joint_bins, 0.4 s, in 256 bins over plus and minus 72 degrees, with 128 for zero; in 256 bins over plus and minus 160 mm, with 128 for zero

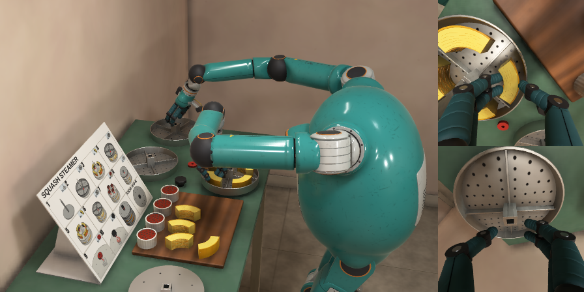R joints 83 44 -72 50 73 -61 -52, 714 -289 72, 44 -7 -89, 19 98 1, 44, tips 0 -31 145, 12 30 147, -12 30 147. L joints 88 33 -76 92 -95 84 131, 437 12 53, -1 0 -100, 59 81 -1, 24, tips 0 20 145, 12 -22 146, -12 -20 146. Torso joints 482. Base. Camera -160 1551 1097, 31 -82 -49, -93 -36 2

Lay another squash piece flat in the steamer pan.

125 126 128 126 126 131 128 60 128 131 128 128 124 128 128 124 128 129 129 129 128 129 129 128 63 128 138 131 128 120 130 128 120 130 128 128 128 128
